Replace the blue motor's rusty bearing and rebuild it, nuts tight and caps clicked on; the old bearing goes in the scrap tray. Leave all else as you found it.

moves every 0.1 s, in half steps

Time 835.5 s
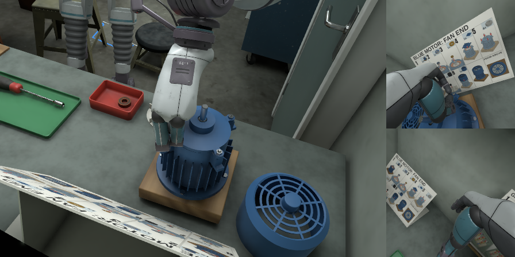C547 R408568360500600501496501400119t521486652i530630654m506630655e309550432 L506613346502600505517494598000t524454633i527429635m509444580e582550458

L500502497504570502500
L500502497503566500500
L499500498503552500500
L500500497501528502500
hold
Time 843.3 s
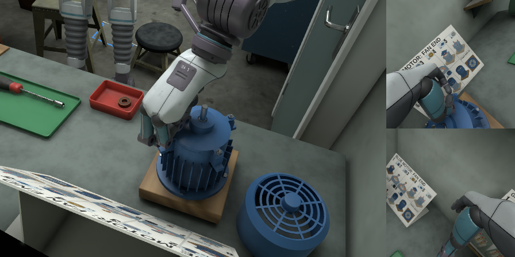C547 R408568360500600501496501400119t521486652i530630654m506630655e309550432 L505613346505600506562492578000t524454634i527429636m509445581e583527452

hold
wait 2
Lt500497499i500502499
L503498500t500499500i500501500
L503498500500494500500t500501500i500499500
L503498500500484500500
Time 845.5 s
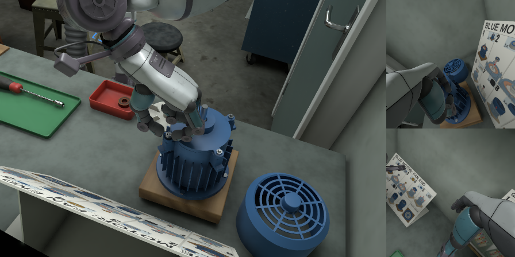C547 R408568360500600501496501400119t521486652i530630654m506630655e309551432 L505613346506600498401506514002t524458634i527425636m509446593e557539427

L498500501502476496500
hold
hold
hold
hold
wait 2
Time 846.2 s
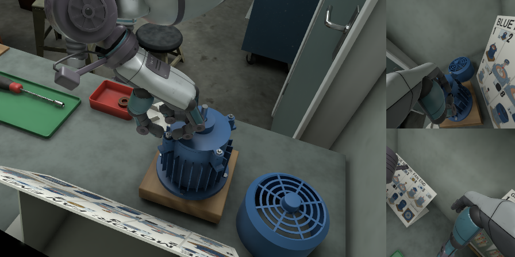C547 R408568360500600501496501400119t521486652i530630654m506630655e309550432 L505613346508600499400508503002t524458634i527425636m509446593e554538424

Lt500496500i500504500
Lt500495500i500506500e498486497
Lt500495500
Lt500496499i500501499
Lt500496500
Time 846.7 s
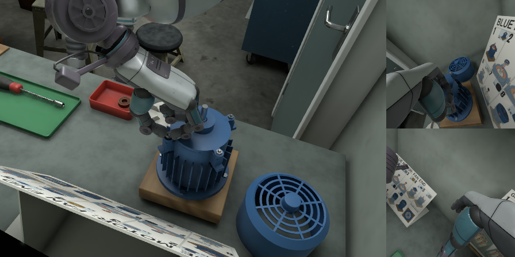C547 R408568360500600501496501400119t521486652i530630654m506630655e309550432 L505613346508600499400508503000t524453634i527428636m509446593e554536424

Lt501500499i501504498
Lt501497498i502508497m500500497
Lt501495496i502511495m500501496
Lt501493496e498492497
Li501510495m500500496
L497500500500504500500t501492496m500500496e500486497
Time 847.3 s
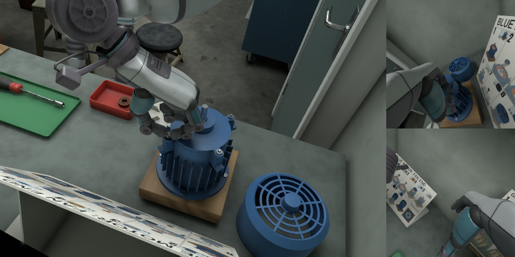C547 R408568360500600501496501400119t521486652i530630654m506630655e309550432 L505613346508600499400508503000t524454633i527429636m509446588e554535424

L498500501500510500500m500500496e506486501
L500500500501534502500m500500496e524484517
L503500500502570506500
L503500500503596508500m500500496
L506500501504610509500
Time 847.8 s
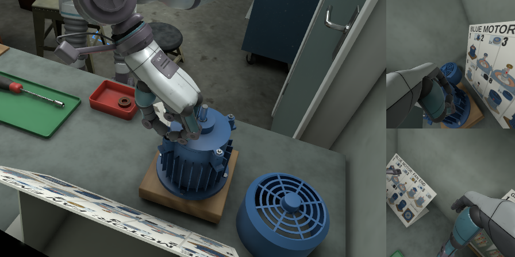C547 R408568360500600501496501400119t521486652i530630654m506630655e309550432 L505613346505600498412505548000t523454634i527429636m509446582e564531432

L506500501506612508500m500499497
L503500500506606508500e574482582
L503500500507598507500
L503500500506586505500
L503500500504574505500e527486537
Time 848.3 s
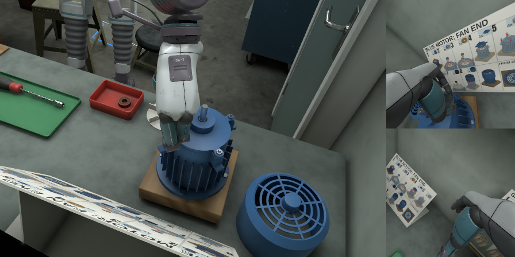C547 R408568360500600501496501400119t521486652i530630654m506630655e309550432 L505613346501600504488496599000t524454634i527430636m509445580e581527450

L503500500505570504500
L503500500504566502500
L503500500504562502500
L503500500504558502500
L501500502503550500500e497496492
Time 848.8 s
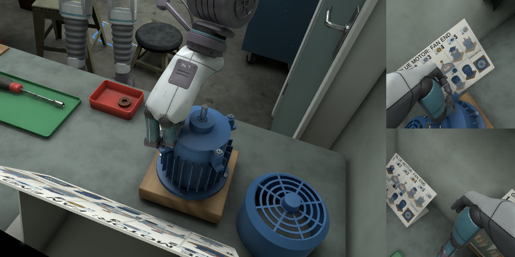C547 R408568360500600501496501400119t521486652i530630654m506630655e309550432 L505613346504600506547493588000t524454634i527430636m509445580e583524452

L501500502501538502500
L501500502501522502500
L503500500
hold
hold
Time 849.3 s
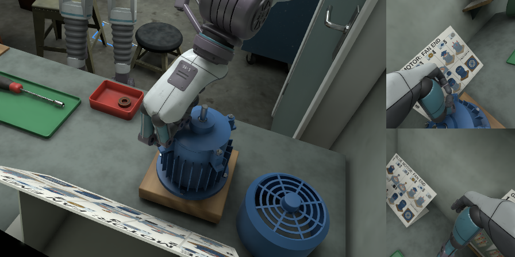C547 R408568360500600501496501400119t521486652i530630654m506630655e309551432 L505613346505600506563493578000t524454634i527430636m509445580e582524451

Lt500493496i501507497m500499499
Lt500498499i500502499m500500499
Lt500501500i500499500m500501500
Lm500501501
Lt500502500i500499500
Lt500502500i500499500
Lt500504500i499497500
Lt500505500i499496500
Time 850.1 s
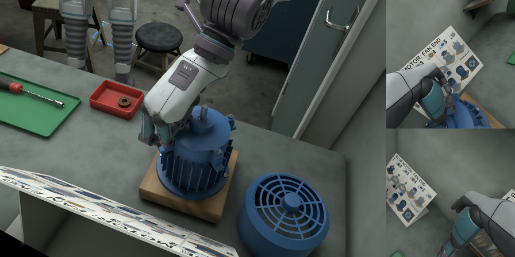C547 R408568360500600501496501400119t521486652i530630654m506630655e309551432 L506612346505600506562492578000t525456633i527427636m509445580e582524451

hold
Lt500504501i500499500
hold
L501502502500494500500t499503501
L501500502500484500500
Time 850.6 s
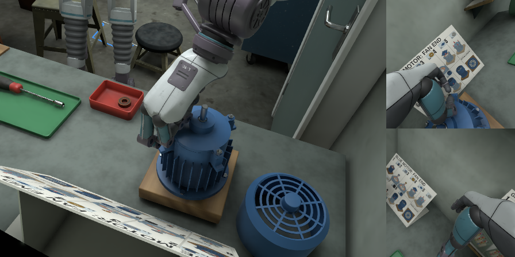C547 R408568360500600501496501400119t521486652i530630654m506630655e309551432 L506612346505600507560492580004t525460634i526425636m509445580e582524451

L501498502498466501500
L503496500496450501500
L501494502496442501500t500498499i500500499m500500506
L501494502496436501500t500497499i500501499m500500507
L501496502494432499500m500500508
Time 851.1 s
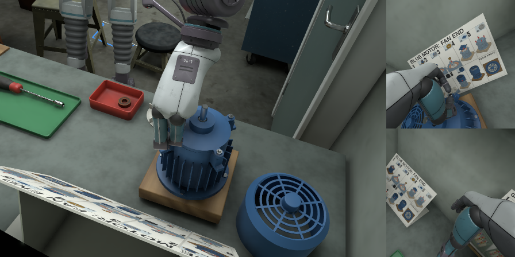C547 R408568360500600501496501400119t521486652i530630654m506630655e309551432 L506611346500600505513495599003t524459633i527425635m509446586e584524453

L498500501494430499500m500500507
L497500500493424497500m500500506
L498502501494414495500m500500503e462512451
L496500501493404493500m500500502
L493498500493394490500e426516418
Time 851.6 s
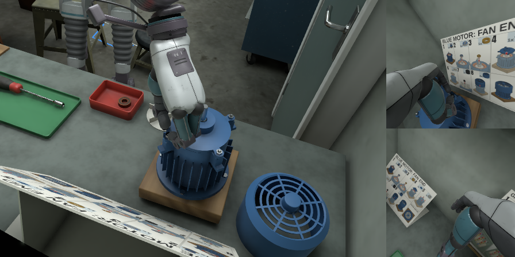C547 R408568360500600501496501400119t521486652i530630654m506630655e309550432 L506611347499600499438500579002t524458633i527425635m509446592e577528444

L493502500495388489500
L492502499497396490500e409526415
L493508500500412490500
L496506501501434492500
L497504500503454493500e451504463
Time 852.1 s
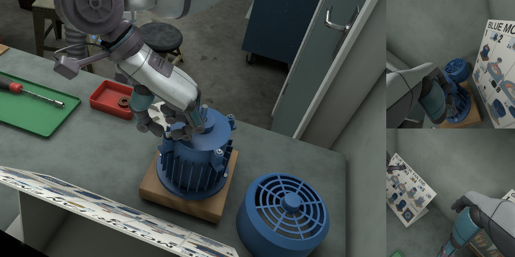C547 R408568360500600501496501400119t521486652i530630654m506630655e309550432 L505613346506600498401506510002t524458633i527426635m509446593e557536426

L498504501504476495500
hold
L500500503502498499500
L500500500
Lt500499500i500501500
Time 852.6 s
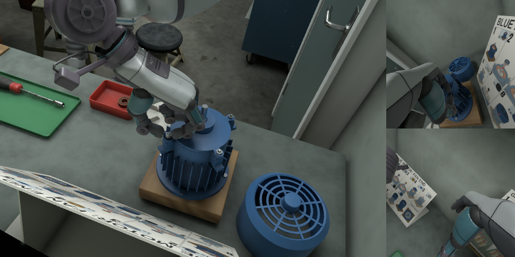C547 R408568360500600501496501400119t521486652i530630654m506630655e309550432 L505613346508600500400508503002t524458633i527426635m509446593e553535423

Lt500495500i501505500e499490498
Le499482498
Lt500496500i501505500
L500500500t500496500i500500499
Lt500501500i500502499
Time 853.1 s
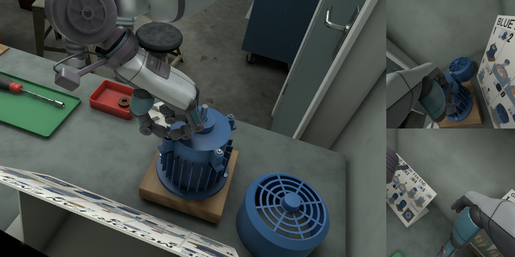C547 R408568360500600501496501400119t521486652i530630654m506630655e309550432 L505613346508600500400508503000t524453634i527428636m509446593e553533423

Lt500498498i500504497m500500499
Lt501496497i501508497m500501496
Lt501493496i502510495
Lm500500496e499490498
L497500500500502500500t501492496m500500496
